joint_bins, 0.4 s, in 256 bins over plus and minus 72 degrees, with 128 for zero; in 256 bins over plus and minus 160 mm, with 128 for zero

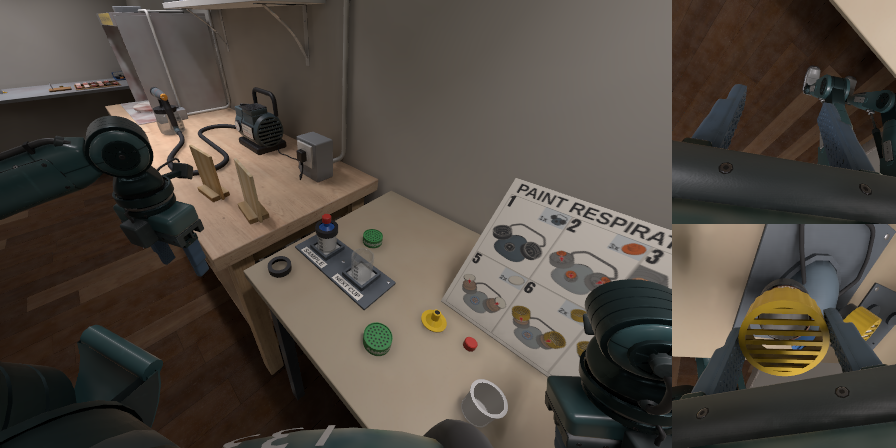R joints 92 49 -101 134 -87 103 -106, 277 -227 956, -17 -34 -92, 22 -93 30, 70. L joints 109 98 -99 130 94 -99 34, 292 400 1017, 1 0 -100, 4 -100 0, 66. Torso joints 409. Base. Head 23 38. Camera 109 34 1349, 72 31 -62, 39 -92 0

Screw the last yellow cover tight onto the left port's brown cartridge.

125 131 125 130 123 126 127 157 128 128 128 128 128 128 128 153 128 128 128 128 128 128
